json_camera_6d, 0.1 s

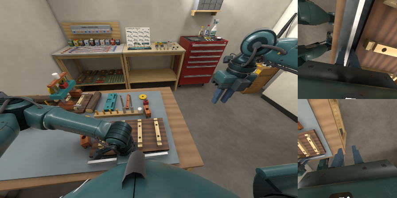R 286 3 403, 0 74 67, 100 -5 6, 30. L -86 257 432, 0 73 68, -11 -67 73, 16. Base. Camera 512, 0 -74 -67
{"right": {"position": [0.286, 0.003, 0.403], "rotation": [-0.082, -0.669, 0.738, 0.997, -0.053, 0.063], "gripper": 0.030}, "left": {"position": [-0.086, 0.257, 0.432], "rotation": [-0.994, 0.075, -0.085, -0.113, -0.674, 0.730], "gripper": 0.016}, "base": [0.000, 0.000, 0.000]}

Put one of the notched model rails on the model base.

{"right": {"position": [0.286, 0.003, 0.403], "rotation": [-0.082, -0.669, 0.738, 0.997, -0.053, 0.063], "gripper": 0.030}, "left": {"position": [-0.086, 0.257, 0.432], "rotation": [-0.994, 0.075, -0.084, -0.113, -0.674, 0.730], "gripper": 0.000}, "base": [0.000, 0.000, 0.000]}
